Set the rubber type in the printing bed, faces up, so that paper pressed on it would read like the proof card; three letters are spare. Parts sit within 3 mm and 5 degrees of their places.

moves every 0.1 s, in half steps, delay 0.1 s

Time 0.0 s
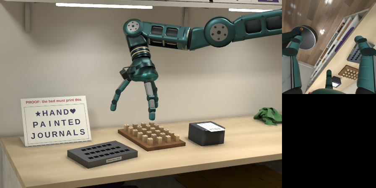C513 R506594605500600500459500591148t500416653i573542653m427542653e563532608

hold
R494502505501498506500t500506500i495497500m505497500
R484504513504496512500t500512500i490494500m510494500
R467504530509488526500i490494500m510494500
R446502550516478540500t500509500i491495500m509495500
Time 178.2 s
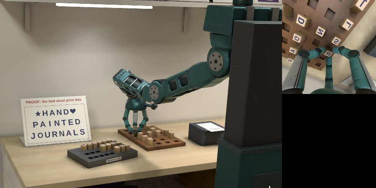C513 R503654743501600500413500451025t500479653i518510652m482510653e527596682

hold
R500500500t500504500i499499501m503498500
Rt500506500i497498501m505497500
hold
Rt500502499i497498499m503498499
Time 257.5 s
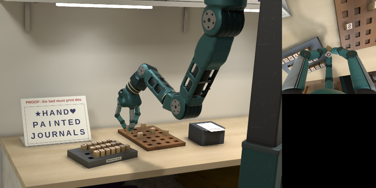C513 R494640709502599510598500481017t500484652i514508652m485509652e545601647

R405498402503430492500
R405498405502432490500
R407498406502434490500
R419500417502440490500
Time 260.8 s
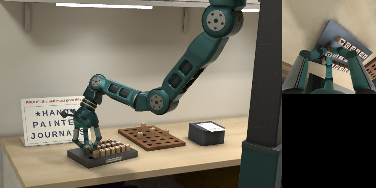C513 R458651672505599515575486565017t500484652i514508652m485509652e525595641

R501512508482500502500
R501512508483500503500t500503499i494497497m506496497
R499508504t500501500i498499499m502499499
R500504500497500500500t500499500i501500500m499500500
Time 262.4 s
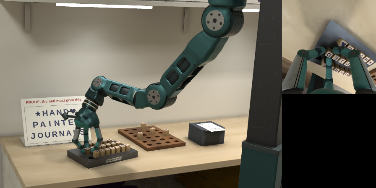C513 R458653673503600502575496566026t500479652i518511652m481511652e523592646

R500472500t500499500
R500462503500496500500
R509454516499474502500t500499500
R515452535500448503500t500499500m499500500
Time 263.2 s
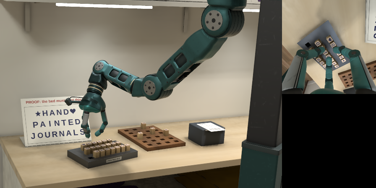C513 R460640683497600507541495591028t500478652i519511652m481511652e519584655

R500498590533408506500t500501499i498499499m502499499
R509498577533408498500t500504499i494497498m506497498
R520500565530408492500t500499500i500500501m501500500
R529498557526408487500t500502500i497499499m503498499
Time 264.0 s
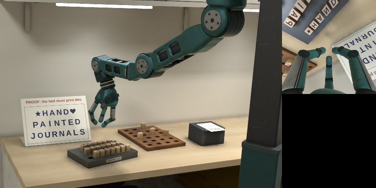C513 R466638715476595522421468553021t500481652i516509651m484509651e514570666

R572492519502410465500
R585492511496410463500
R590496507491408467500
R588500507487408474500
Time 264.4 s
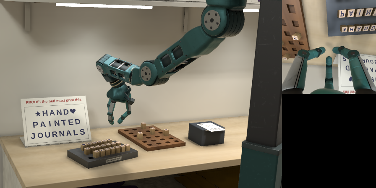C513 R483636720489599511402492482025t500479653i518510652m482510653e519577664

R575504518490406483500
R562508534494404491500
R551514543498402496500
R544518545501406498500
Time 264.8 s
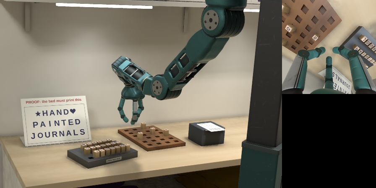C513 R500637724500600500436500423025t500479653i518510652m482510653e530588660

R537522541502418501500
R528524534502434501500
R517528521502460501500
R507528507500482500500
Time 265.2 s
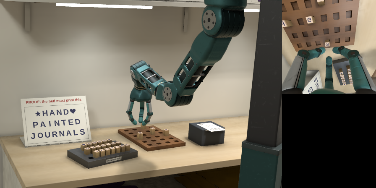C513 R508641733501600500491500400025t500479653i518510652m482510653e540593660

R502522501
R500512500502498501500
R500506500
hold
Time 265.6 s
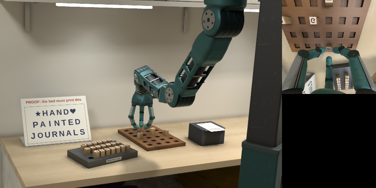C513 R509646734501600500499500400025t500479653i518510652m482510653e541593659

hold
hold
hold
R497508500
R497518500499502502500
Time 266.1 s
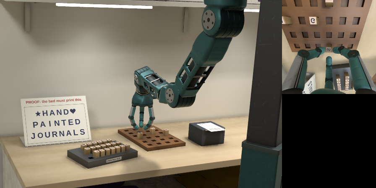C513 R509646734500600500499500400025t500479653i518510652m482510653e541593659

R499524502
R499526502
R500524500
R500520500
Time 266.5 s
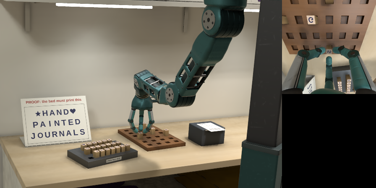C513 R509651735500600500498500400025t500479653i518510652m482510653e541593660

R500514500
R500506500
hold
Rt500503500i498499500m503498500
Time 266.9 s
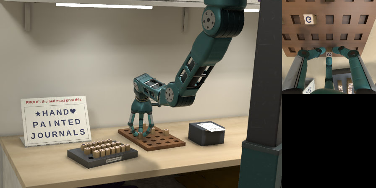C513 R509654735500600500498500400025t500479653i518510652m482510653e541593660

Rt500505500i496498500m505497500
Rt500505500i496497500
Rt500503499i496498498m504498498
Rt500506497i492495496m507496496
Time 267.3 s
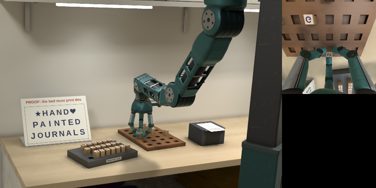C513 R509654735500600500498500400019t500483653i516509653m485509653e541593659

Ri492495495m508496495
Rt500506497
hold
hold
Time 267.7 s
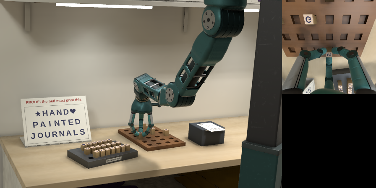C513 R509654734500600500498500400017t500483652i515509652m486508652e541593659

R500492500
R500482500
R500468500
R500458497
R492452490500500497500
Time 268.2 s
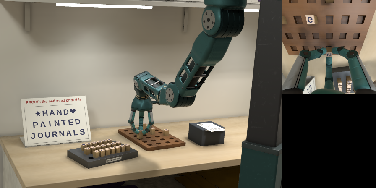C513 R509650734500600500498500400017t500483652i515509652m486508652e541593659

R482456473500498497500
R463470445499496494500
R445486418499494494500
R432494399499494492500
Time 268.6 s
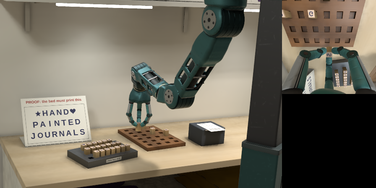C513 R506642731501600500499500400017t500483652i515509652m486508652e539595656

R426496390499492492500
R423498387499492492500
R425498387497492491500
R424498389497492491500
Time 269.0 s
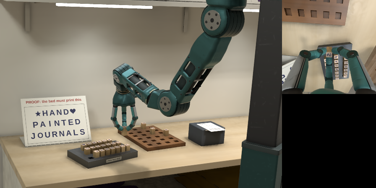C513 R492641709506600500505500400017t500483652i515509652m486508652e534598645

R424498389497492493500
R424498389497492493500
R426498390497492491500
R435498404496494492500m506496497
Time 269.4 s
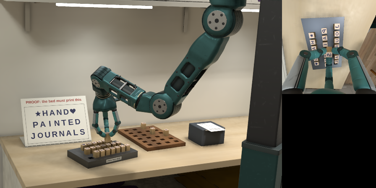C513 R476640685513599500510499401017t500483652i515509652m486508652e526597636

R447498422496496495500
R465504449498496496500
R482510473
R492510490
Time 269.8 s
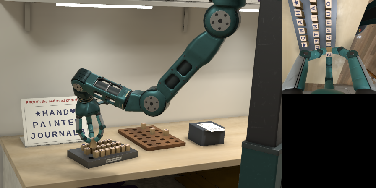C513 R463640664519598499515496401017t500483652i515509652m486508652e517593630

R500510497
hold
hold
R499500502
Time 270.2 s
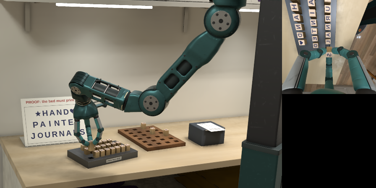C513 R462642663519598499515496401017t500483652i515509652m486508652e517593629

hold
hold
R500500500
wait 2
R501506498500500503500
R501514498502500504500
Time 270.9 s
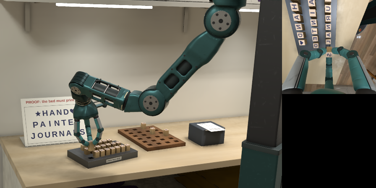C513 R462642663519598499515496401017t500483652i515509652m486508652e517593629

R501524498
R500528500500500503500
R500526500
R500520500
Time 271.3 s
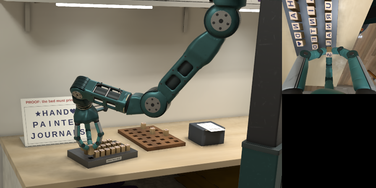C513 R462646663517599500515497401017t500483652i515509652m486508652e519594629

R497512500
R497506500
R496504499
R494504501
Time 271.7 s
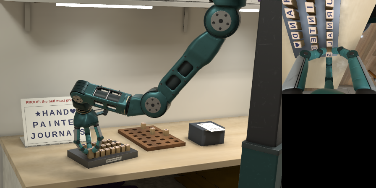C513 R461650663516599500515497401017t500483652i515509652m486508652e519594629

R497504500500500503500
R503506500500500507500t500506497i493495497m505497498
Ri493495497
R500502500500500503500i493495497
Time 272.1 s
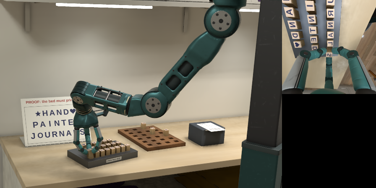C513 R461650663515599500515498401017t500483652i515509652m486508652e520595628

Ri493494496m506496497
Ri493494496
R500502500500500503500t500504498i495496498m503498498
R503504500501500508500i496496498
